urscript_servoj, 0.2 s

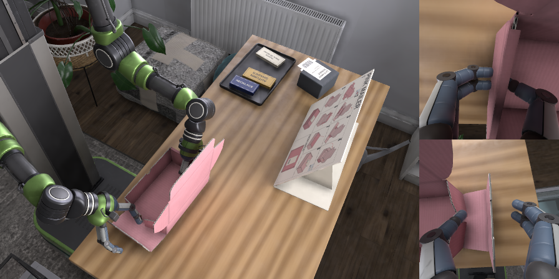R joints 12 -19 106 52 -70 56, 463 -195 881, 58 3 -82, -3 -100 -5, 79, tips 0 -49 145, 12 48 147, -12 47 147. L joints -3 1 84 40 -81 83, 487 129 817, 11 0 -99, -5 -100 0, 4, tips 0 20 129, 12 -2 128, -12 -2 127. Torso joints 732. Base. Camera 850 -451 1900, -28 53 -80, 86 51 3
servoj([0.2011, -0.3267, 1.8545, 0.9110, -1.2201, 0.9856]) # right
rq_move(95) # right
set_thumb([0.000, -0.049, 0.145]) # right
set_index([0.012, 0.048, 0.147]) # right
set_middle([-0.012, 0.047, 0.147]) # right
servoj([-0.0522, 0.0261, 1.4617, 0.7068, -1.4212, 1.4473]) # left
rq_move(246) # left
set_thumb([0.000, 0.020, 0.129]) # left
set_index([0.012, -0.002, 0.128]) # left
set_middle([-0.012, -0.002, 0.127]) # left
set_torso([0.732])
set_base([0.000, 0.000, 0.0000])

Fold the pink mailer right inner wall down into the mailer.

servoj([0.1910, -0.3121, 1.8292, 0.9030, -1.2257, 1.0105]) # right
rq_move(108) # right
set_thumb([0.000, -0.044, 0.143]) # right
set_index([0.012, 0.043, 0.145]) # right
set_middle([-0.012, 0.042, 0.145]) # right
servoj([-0.0512, 0.0277, 1.4563, 0.7076, -1.4196, 1.4469]) # left
rq_move(255) # left
set_thumb([0.000, 0.005, 0.122]) # left
set_index([0.012, 0.007, 0.122]) # left
set_middle([-0.012, 0.009, 0.119]) # left
set_base([0.000, 0.000, 0.0001])
